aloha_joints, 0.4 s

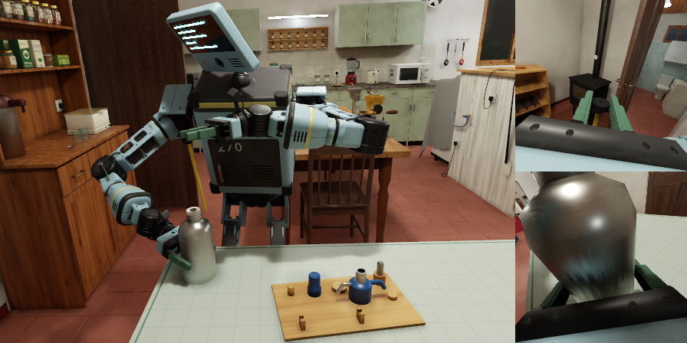R joints 69 46 -79 100 132 -11 101, 502 -60 64, 37 88 -30, 92 -39 0, 96. L joints 109 33 -78 119 -162 40 67, 539 -45 427, 67 -74 -4, -74 -67 -7, 30. Torso joints 440. Base. Camera 1352 265 610, -94 -16 -31, -16 99 -4
[1.904, 0.575, -1.368, 2.077, -2.828, 0.697, 1.177, 0.27, 1.199, 0.799, -1.374, 1.743, 2.296, -0.198, 1.769, 0.87, 0.440, 0.000, 0.000, 0.000]

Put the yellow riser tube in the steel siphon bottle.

[1.460, 0.393, -0.964, 2.174, -2.856, 0.824, 0.829, 0.18, 1.202, 0.800, -1.377, 1.744, 2.295, -0.197, 1.770, 0.73, 0.440, 0.000, 0.000, 0.000]
